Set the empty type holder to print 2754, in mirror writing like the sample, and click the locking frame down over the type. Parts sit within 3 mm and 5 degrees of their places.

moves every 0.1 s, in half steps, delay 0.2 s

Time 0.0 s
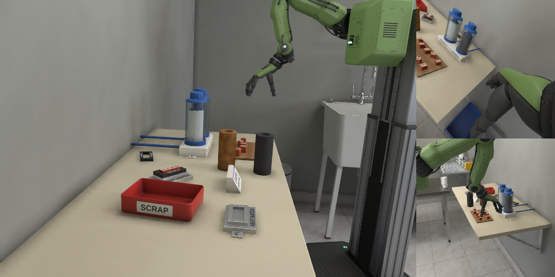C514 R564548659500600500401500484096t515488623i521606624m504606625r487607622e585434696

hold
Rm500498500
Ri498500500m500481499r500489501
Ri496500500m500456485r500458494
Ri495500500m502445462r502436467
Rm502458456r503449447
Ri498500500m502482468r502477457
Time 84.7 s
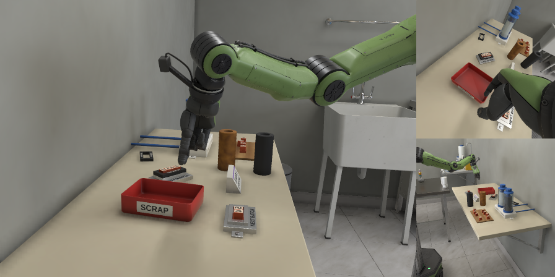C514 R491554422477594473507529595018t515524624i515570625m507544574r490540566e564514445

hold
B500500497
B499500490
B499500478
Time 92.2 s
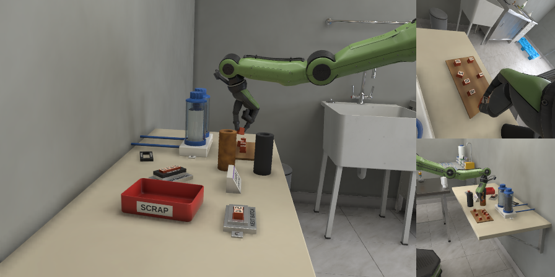C514 R530565554479597487585524547005t515534624i515563625m507544564r490542556e590512528

R464456450515436536500
R470456449517438537500
R474458450519440537500
R481458451519444537500
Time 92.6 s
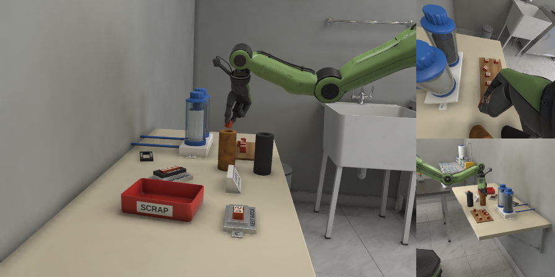C514 R520557544465592481546535581005t515534624i515563625m507544563r490543556e597525527

R486460456519452535500
R491470465515462528500
R493478475512474520500
R495488485506486511500
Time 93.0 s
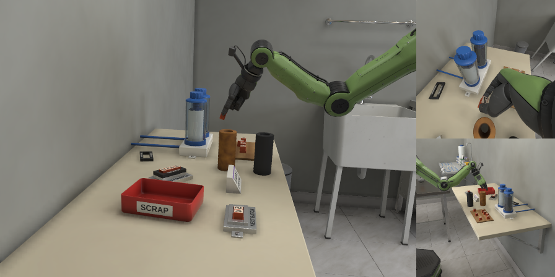C514 R516548534451584476502528596005t515534624i515563625m507544563r490543556e605535529

hold
hold
hold
hold
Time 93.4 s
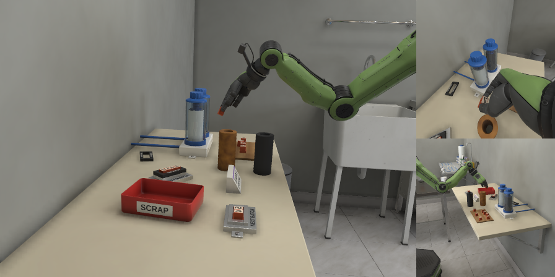C514 R515545531446580474487522597005t515534624i515563625m507544563r490543556e608538530

B501500508
B502500522
R499500496 B503500540
B504500555
R499500494 B505500566
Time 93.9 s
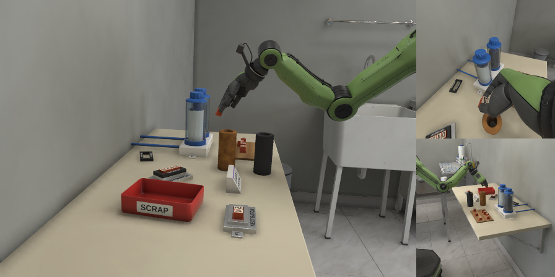C514 R512545524447580472484523596005t515534624i515563625m507544563r490543556e606538527

B506500572
R500500498500498500500 B506500575
B506500573
B506500566
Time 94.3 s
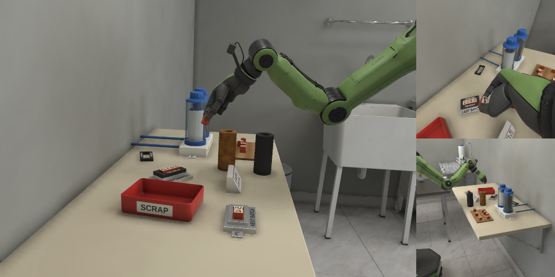C514 R502545488454580462466523591005t515534624i515563625m507544563r490543556e595538511

R502498502500500500500 B505500557
B504500544
B502500528
R501500504
